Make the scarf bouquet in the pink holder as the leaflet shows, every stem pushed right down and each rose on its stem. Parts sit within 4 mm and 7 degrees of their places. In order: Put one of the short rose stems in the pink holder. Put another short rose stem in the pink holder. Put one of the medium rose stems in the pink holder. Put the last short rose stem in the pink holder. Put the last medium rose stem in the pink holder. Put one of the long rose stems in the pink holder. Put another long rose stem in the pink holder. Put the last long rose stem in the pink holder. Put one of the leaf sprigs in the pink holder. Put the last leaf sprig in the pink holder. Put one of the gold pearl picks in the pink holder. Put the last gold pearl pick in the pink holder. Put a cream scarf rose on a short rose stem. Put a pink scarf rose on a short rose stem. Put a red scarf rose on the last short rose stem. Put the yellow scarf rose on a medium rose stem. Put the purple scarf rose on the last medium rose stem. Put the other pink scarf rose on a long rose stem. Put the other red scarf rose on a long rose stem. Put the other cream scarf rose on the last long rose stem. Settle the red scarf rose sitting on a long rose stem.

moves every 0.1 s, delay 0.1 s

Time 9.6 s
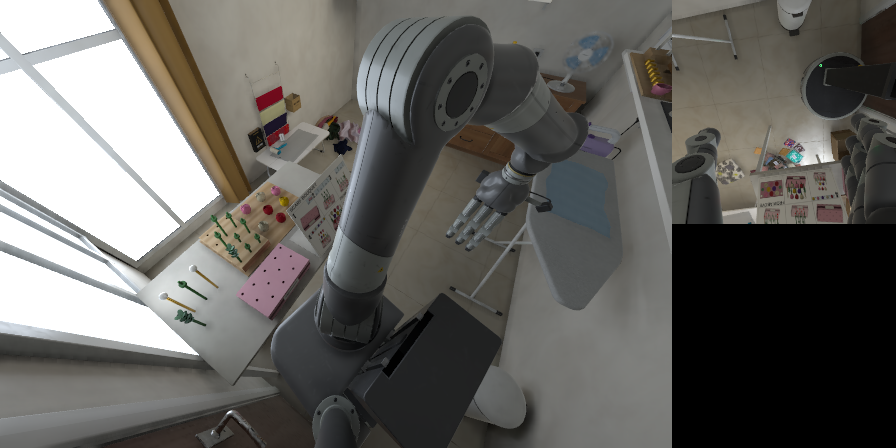C555 R604635348500600500429500429152t500408676i530590678m500590678r470590678e521526312

B500500417
B500500416
B500500416
B500500416
B500500417
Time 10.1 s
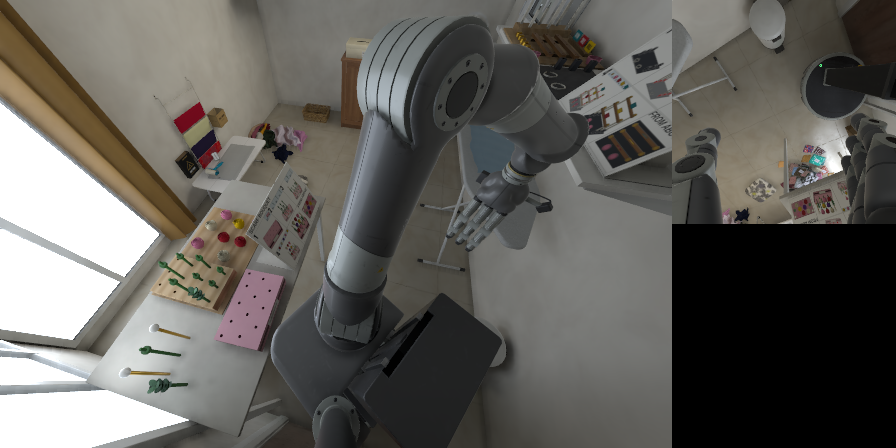C555 R604635348500600500429500429152t500408676i530590678m500590678r470590678e521526312

B500500418
B500500419
B500500421
B500500424
B500500427
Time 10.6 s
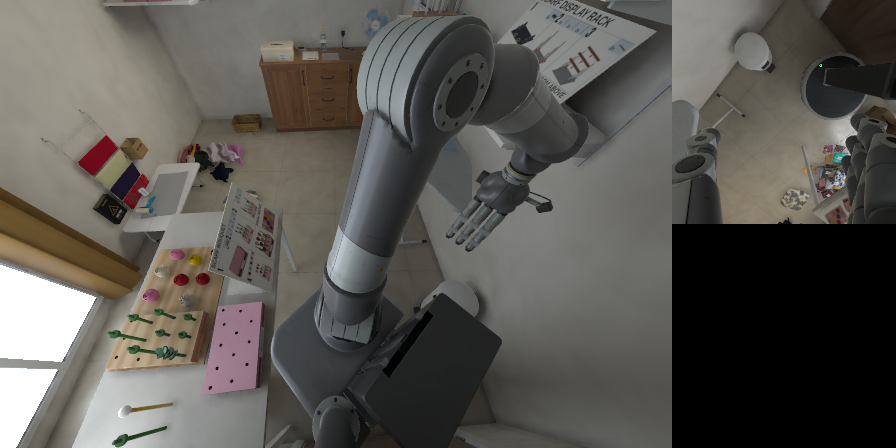C555 R604635348500600500429500429152t500408676i530590678m500590678r470590678e521526312

B500500429
B500500433
B500500437
B500500441
B500500445
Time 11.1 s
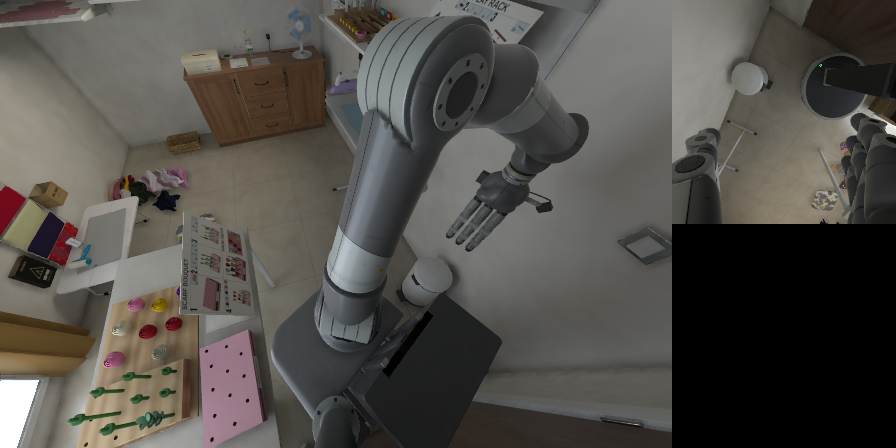C555 R604635348500600500429500429152t500408676i530590678m500590678r470590678e521526312

B500500450
B500500455
R499500501 B500500460
B500500465
B500500471
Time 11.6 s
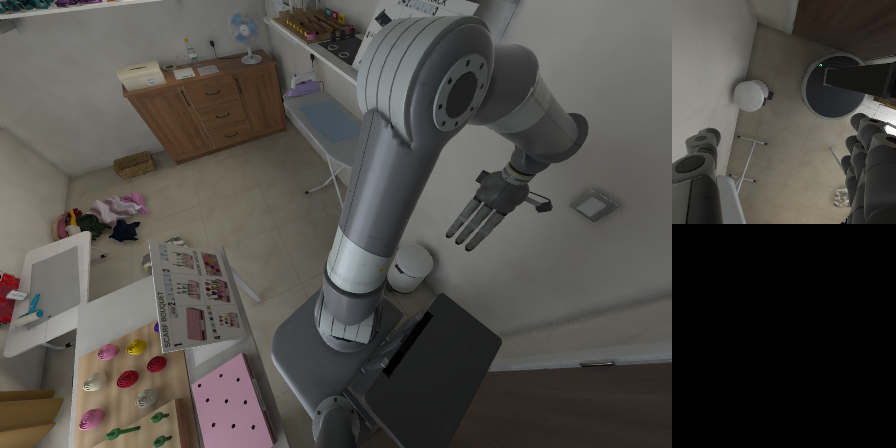C555 R604635349500600500429500429152t500408676i530590678m500590678r470590678e521526312

B500500477
B500500482
B500500488
B500500494
B503500499
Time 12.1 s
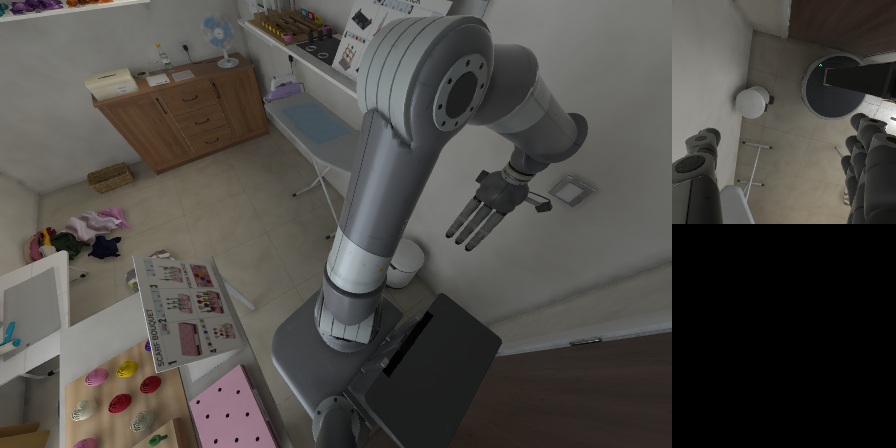C555 R604635349500600500429500429152t500408676i530590678m500590678r470590678e521526312

B513500500
B525500501
R497499503 B536500501
B546500501
B554500501
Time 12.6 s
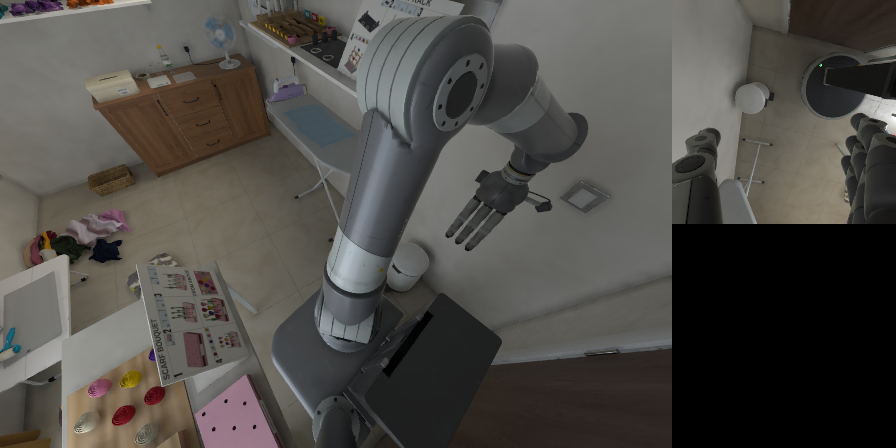C555 R604634349500600500429500429152t500408676i530590678m500590678r470590678e521526312

R499500501 B559500501
B563500501
B563500501
B560500501
B556500501
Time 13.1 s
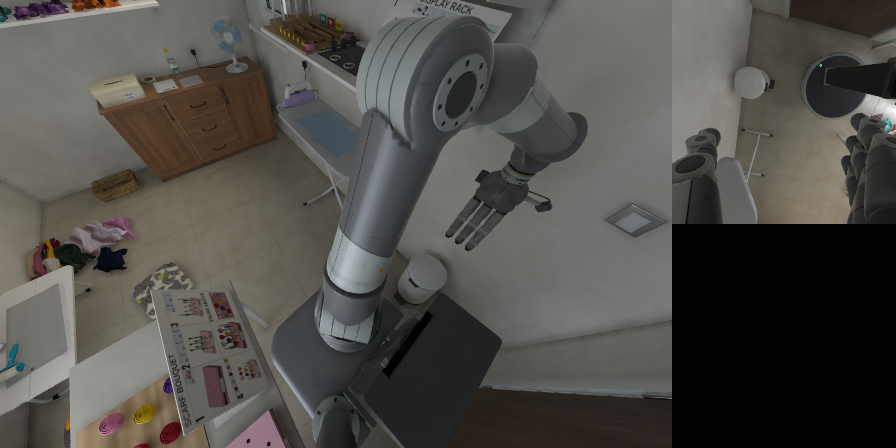C555 R604635349500600500429500429152t500408676i530590678m500590678r470590678e521526312

B549500500
B539500500
B528500500
B517500500
B506500501
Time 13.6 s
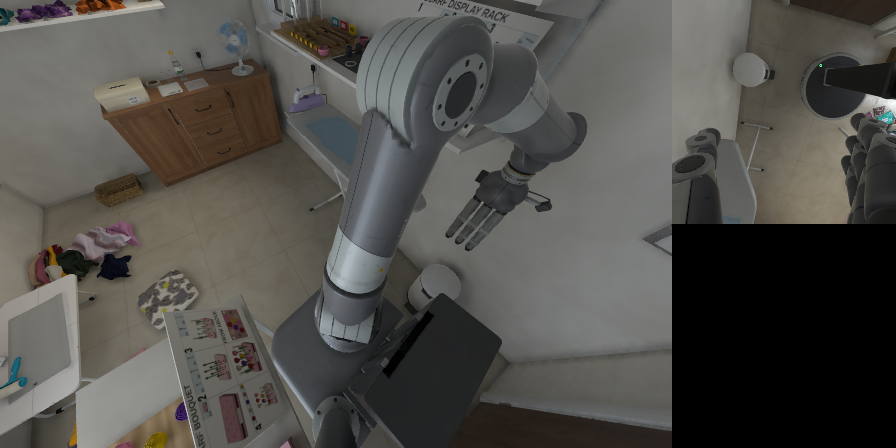C555 R604635349500600500429500429152t500408676i530590678m500590678r470590678e521526312

B500500507
B499500515
B500500523
B500500531
R499500501 B500500540
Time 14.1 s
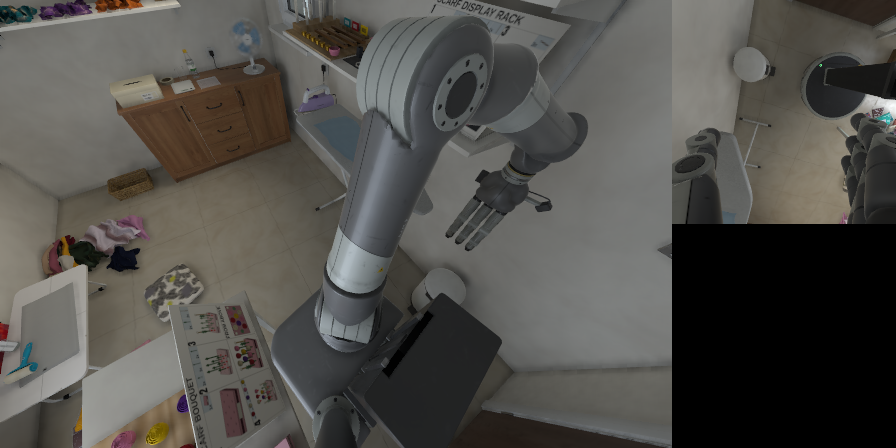C555 R604635349500600500429500429152t500408676i530590678m500590678r470590678e521526312

B500500547
B500500554
B500500560
B500500565
R500500500 B500500570
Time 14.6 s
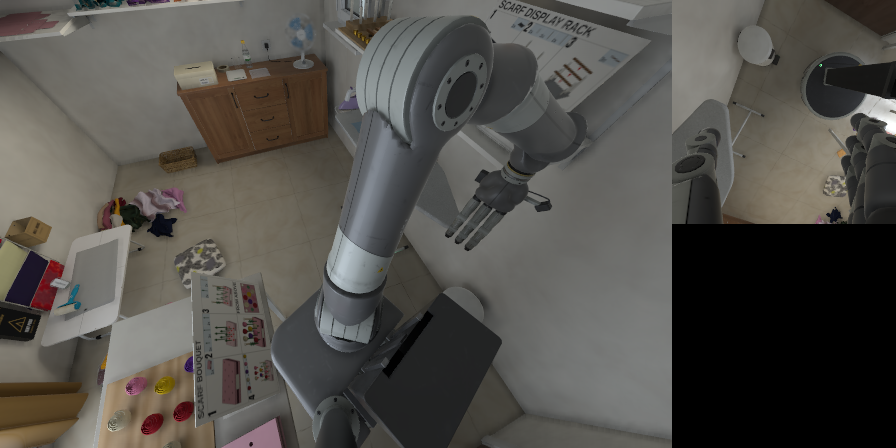C555 R604635349500600500429500429152t500408676i530590678m500590678r470590678e521526312

B500500574
B500500577
R499500500 B500500579
B500500580
B500500581
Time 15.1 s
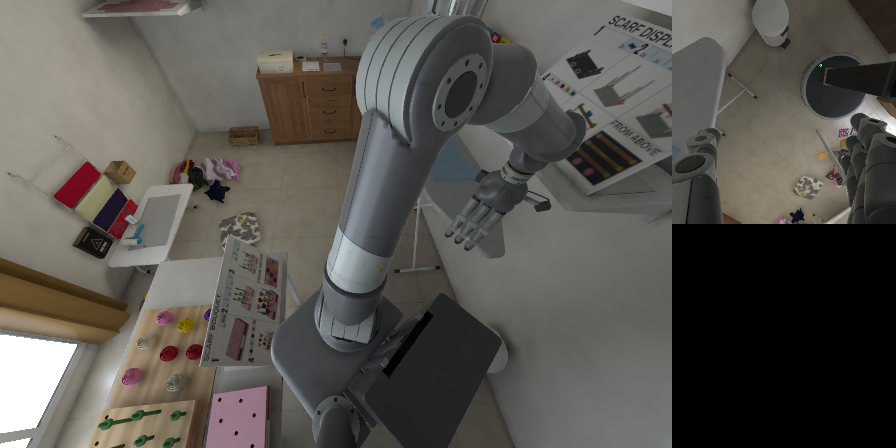C555 R604635349500600500429500429152t500408676i530590678m500590678r470590678e521526312

B500500580
B500500578
B500500575
B500500572
B500500568
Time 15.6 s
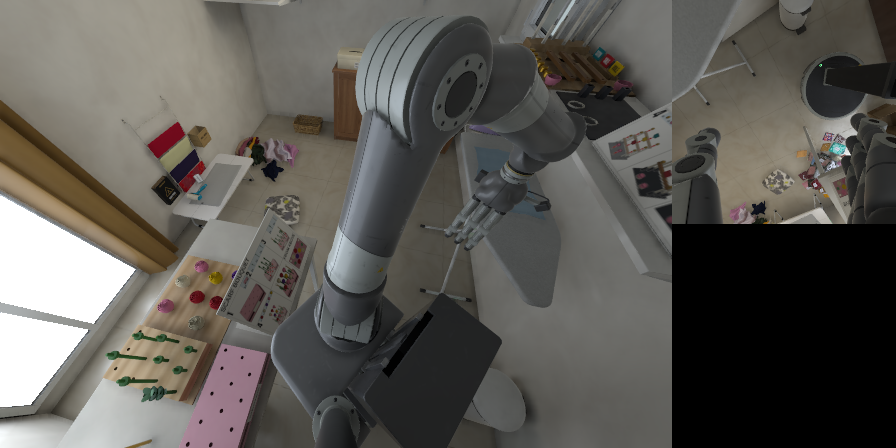C555 R604635349500600500429500429152t500408676i530590678m500590678r470590678e521526312

B500500562
B500500556
B500500550
B500500543
R501500500 B500500535
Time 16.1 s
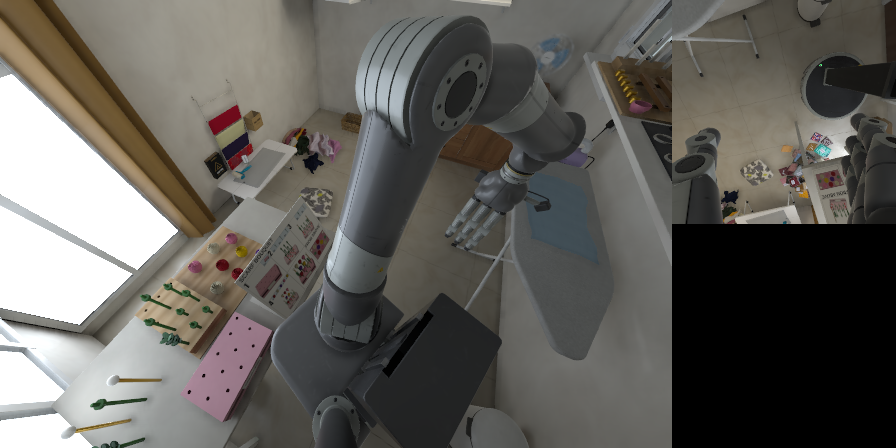C555 R604635349500600500429500429152t500408676i530590678m500590678r470590678e521526312

R501500499 B500500527
B500500519
B500500511
hold
hold
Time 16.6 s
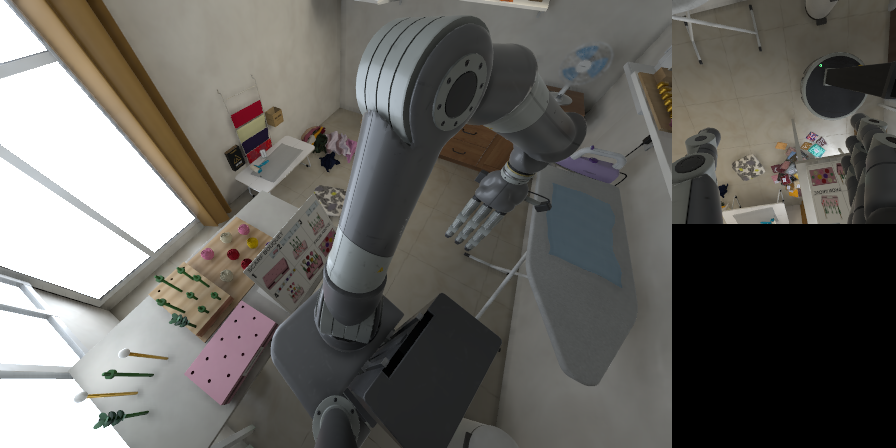C555 R604635349500600500429500429152t500408676i530590678m500590678r470590678e521526312

hold
R500502500 B500500500
R500508500e500508500
R500516500e500517499
R500522500e500522500
R500524500e500522501
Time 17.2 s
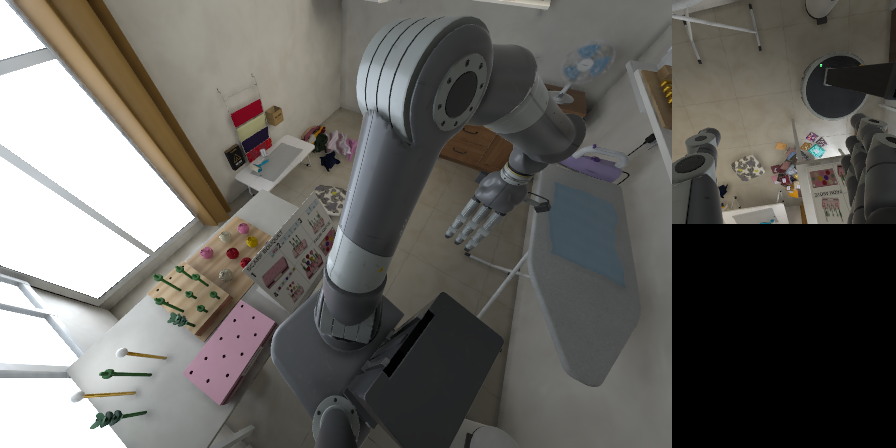C555 R604635349500600500429500429152t500408676i530590678m500590678r470590678e521527312

R500524500e500521501
R500519500e499520499
R500511500e499516497
hold
hold
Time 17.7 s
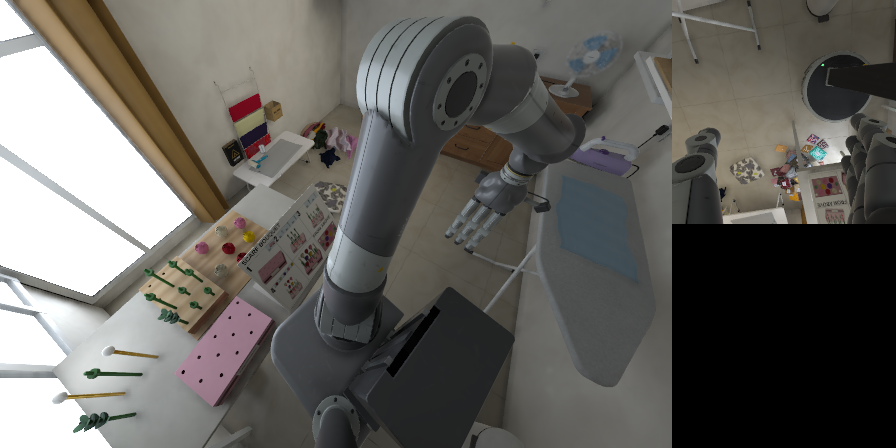C555 R604634349500600500429500429152t500408676i530590678m500590678r470590678e521526312

hold
hold
hold
R493501500500498500500t500507500i500493500m500493500r500493500
R484502500500496500500t500512500i500488500m500488500r500488500
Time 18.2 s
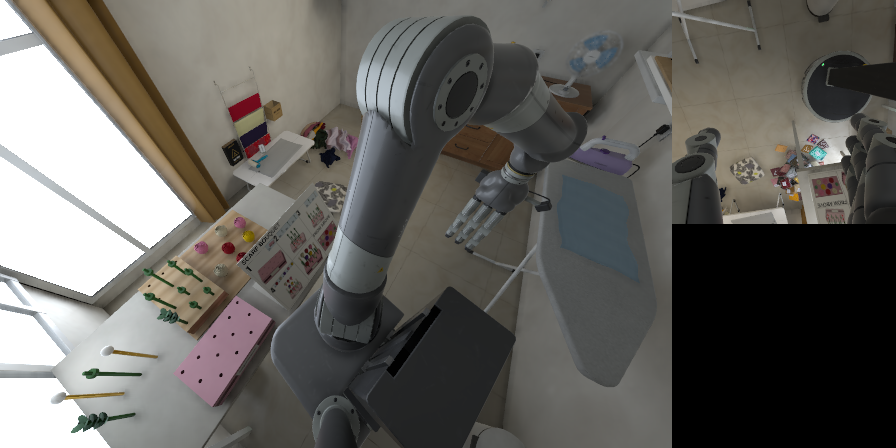C555 R604635349500600500430500429152t500408676i530590678m500590678r470590678e521526311

R472502500500492500500i500489500m500489500r500489500
R461502500500489500500t500509499i500490499m500490499r500490499
R453504500500487500500t500507499i500490499m500490499r500490499
R449504500500486500500t500507500i500489500m500489500r500489500
R448504501499485500500t500507500i500488500m500488500r500488500
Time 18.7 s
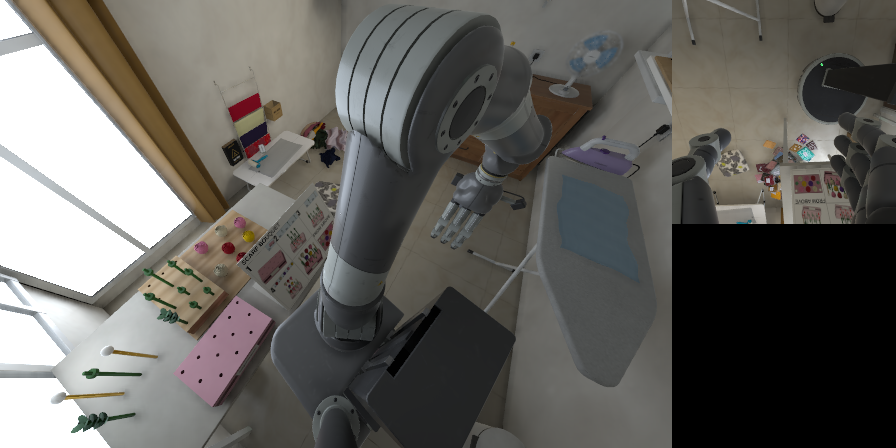C555 R584636349501600500445501417125t500423676i530571678m500571678r470571678e514521292

R448504501499485501500t500507500i500488500m500488500r500488500
R448505501500486501500t500508500i500488500m500488500r500488500
R448505500500486501500t500508499i500488500m500488500r500488500
R448504500499485501500t500509499i500488500m500488500r500488500
R448504501499485501500t500510500i500488500m500488500r500488500
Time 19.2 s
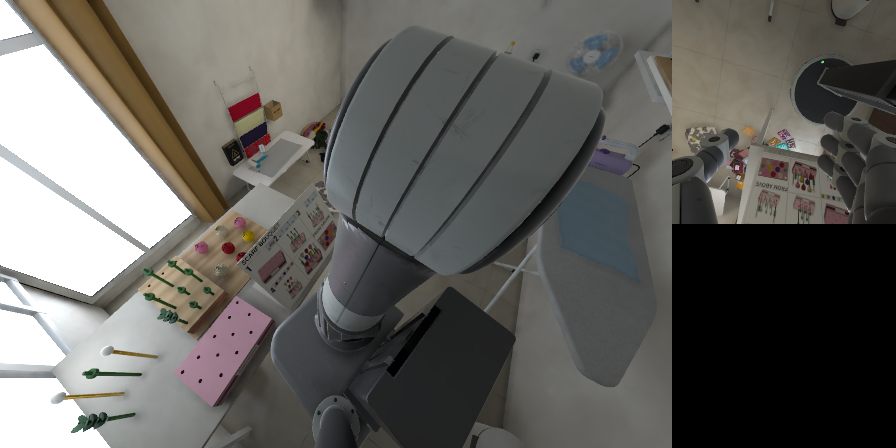C555 R555639349501600500470500405097t500433676i530553678m500553678r470553678e514521272

R448505501500485501500t500511500i500488500m500488500r500488500e498502484
R448505500500485501500t500511500i500488500m500488500r500488500e496501488
R448504500500486501500t500511500i500488500m500488500r500488500
R448504500500486501500t500511500i500489500m500489500r500489500
R448505498500485502500t500512500i500495500m500495500r500495500
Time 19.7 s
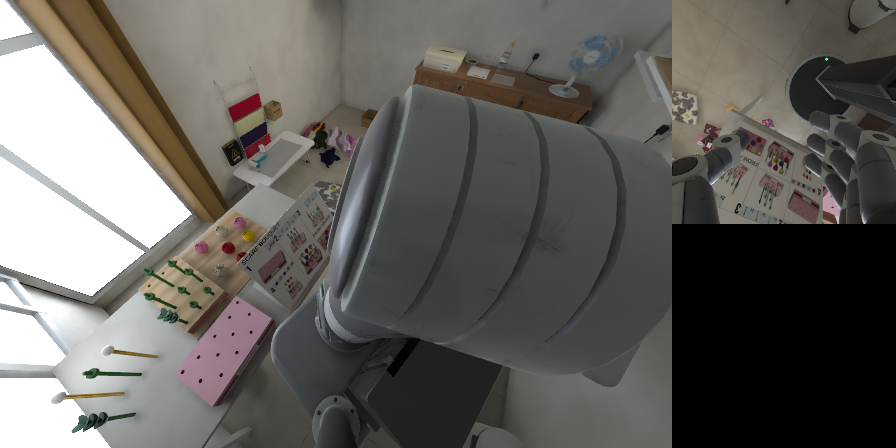C555 R526641349502600500499500400065t500448676i530536678m500536678r470536678e514522264

R447504497500485502500t500512500i500496500m500496500r500496500
R448504497500485501500t500512500
R448505497500485501500t500504500i500499500m500499500r500499500
R448505495499485502500t500506498i500496499m500496499r500496499
R448505493499486502500t500504500i500499500m500499500r500499500
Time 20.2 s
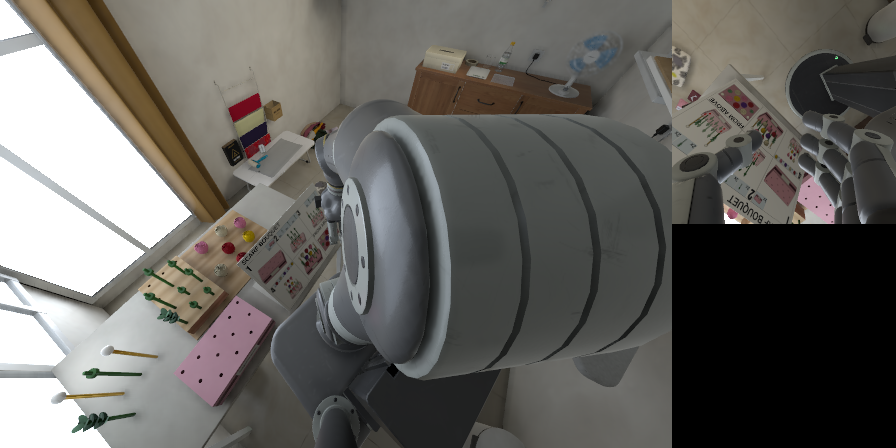C555 R497644347502600500527500404046t500461676i530531678m500531678r470531678e515522266

R448504493500486502500t500505500i500501500m500501500r500501500
R447504492500485502500
R447504491500485502500t500507498i500497499m500497499r500497499
R448505491499485501500t500501500i500501500m500501500r500501500
R448505490499485501500
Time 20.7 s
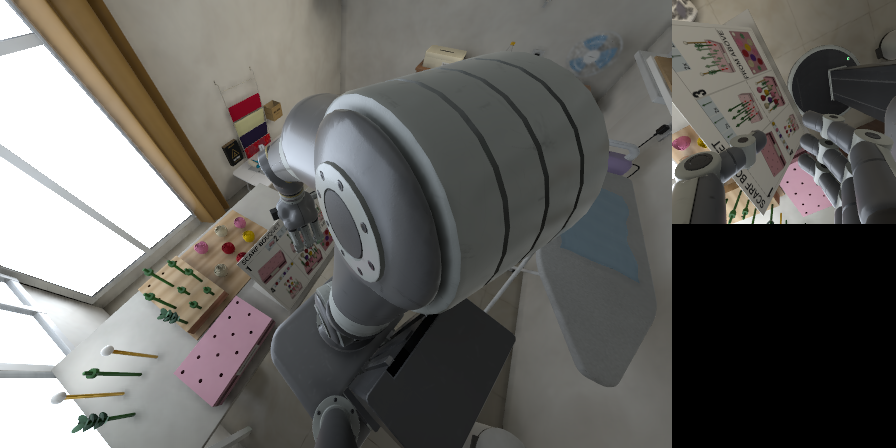C555 R468646342501600501553500415038t500468675i530529677m500529677r470529677e510520275

R448505489500485502500i500502501m500502501r500502501
R449504488500486502500
R449504487499486502500
R448505486499485501500
R448505486500485501500
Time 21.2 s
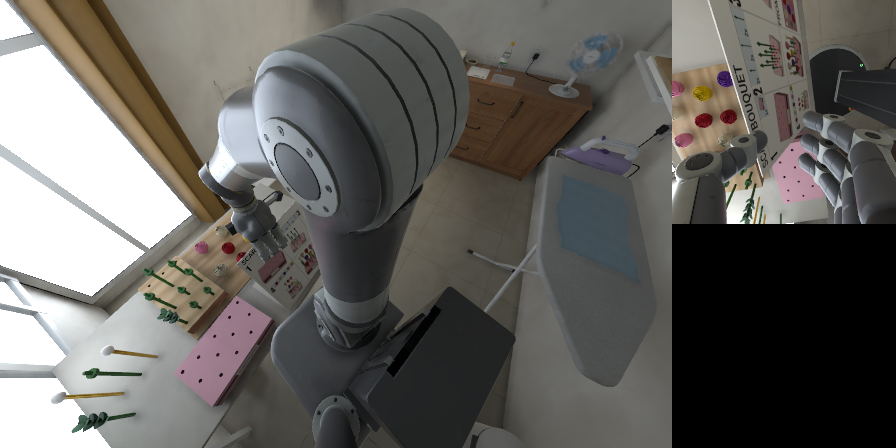C555 R440649335501600500575499434040t500467676i530531678m500531678r470531678e500520287

R450505486500485502500
R451504486499486502500
R451504486499486501500
R449505486500485501500
R449505485500485501500e467511514
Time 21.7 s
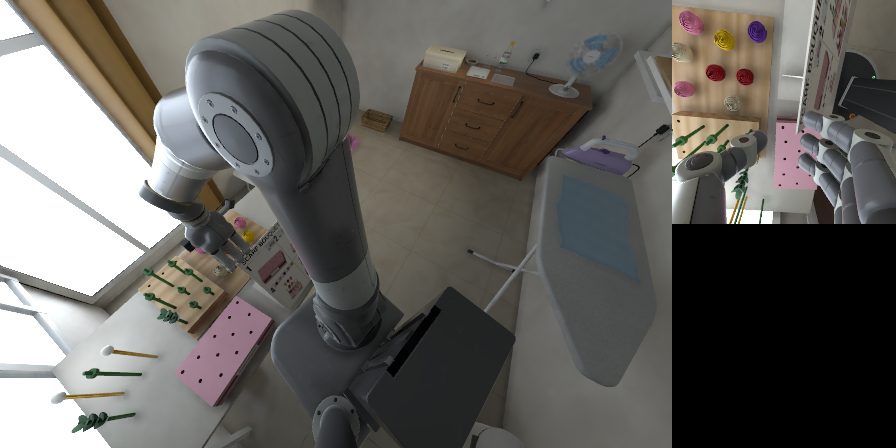C555 R413651326501600500591499458040t500467676i530531678m500531678r470531678e484524298

R450505485500486501500
R451507485500486501500
R452509487500486501500
R462514489500489501500
R475518492500493501500
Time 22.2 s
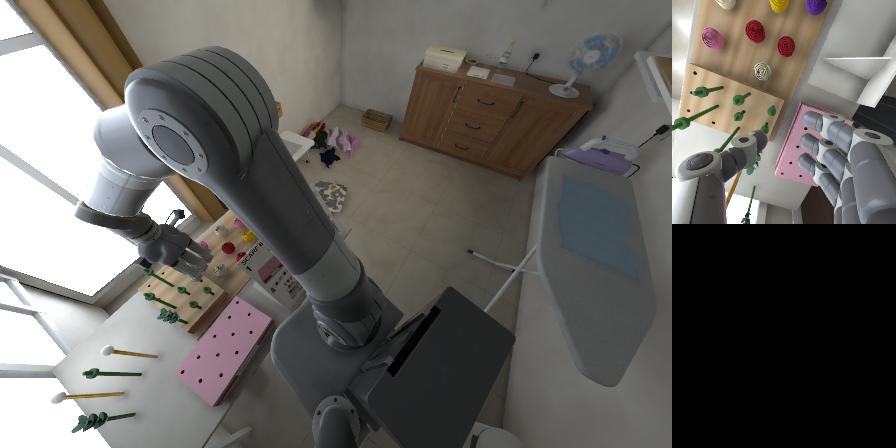C555 R386656318501600500599499484040t500467676i530531678m500531678r470531678e465533304

R489516497500496501500
R497511500
R500505500
R501501500
hold
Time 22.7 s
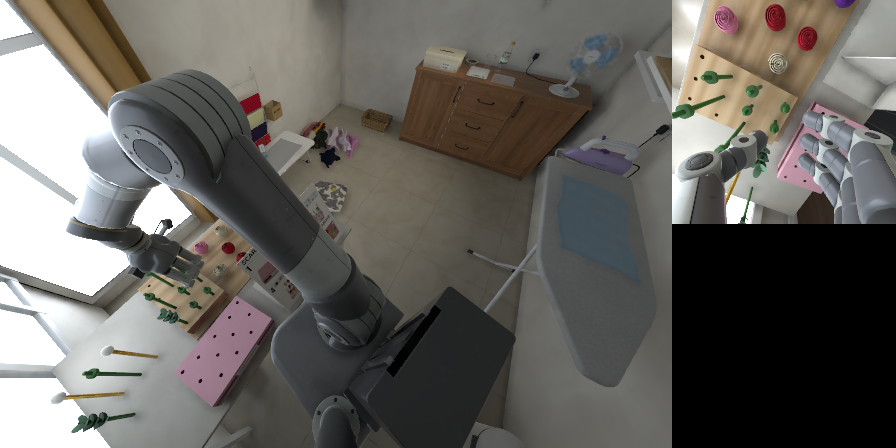C555 R381662317501600500599499489040t500467676i530531678m500531678r470531678e461535305

hold
R501506501
R502514500
R502526500499500501500e489507501
R502536500e481511497
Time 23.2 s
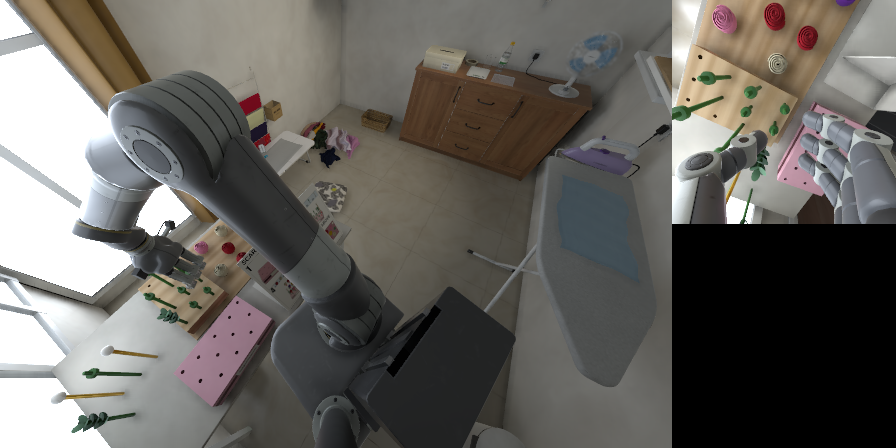C555 R382666317500600500599500488040t500467676i530531678m500531678r470531678e458537306

R501544500e474515492
R500547500e471518489
R500541500e474517489
R501532500e479514489
R501521500e486510491
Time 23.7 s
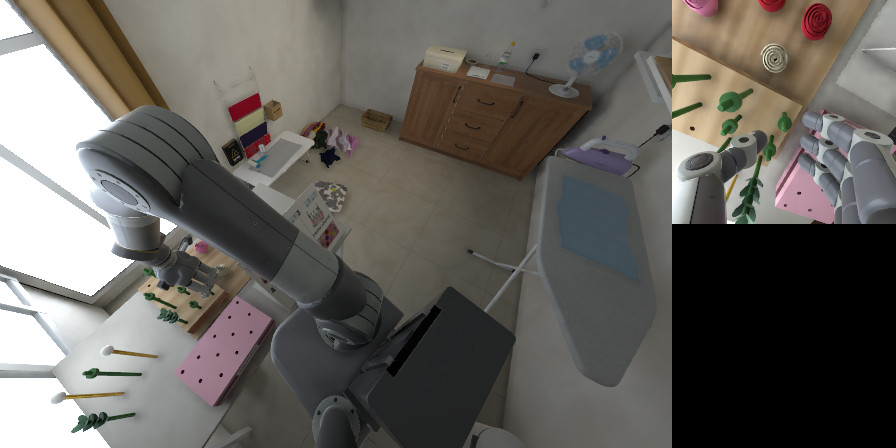C555 R382689317500600499599500489040t500467676i530531678m500531678r470531678e444546301

R500511500e492505495
R500504500
hold
hold
hold
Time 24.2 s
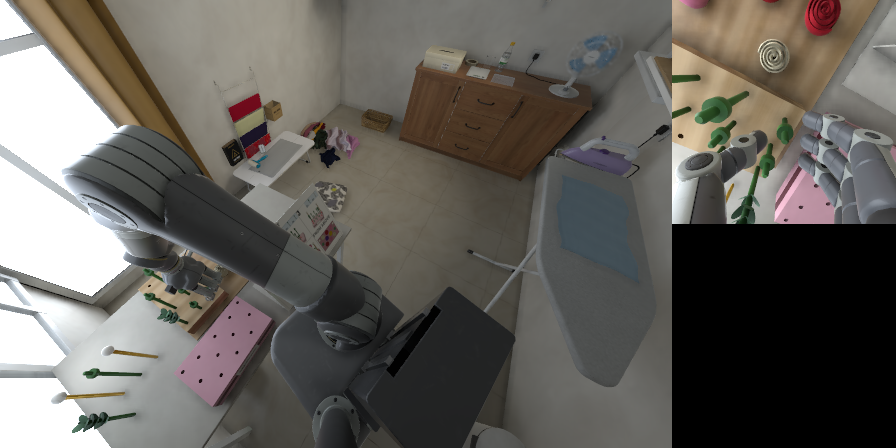C555 R382694317500600499599500489040t500467676i530531678m500531678r470531678e442548300

R501506501t500508501i500491500m500491500r500491500e496504496
R502513501t500511501i500487500m500487500r500487500e492507493
R501514500t500512500i500488500m500488500r500488500e491508494
R500510500t500503499i500498499m500498499r500498499
R500505500t500506498i500497499m500497499r500497499
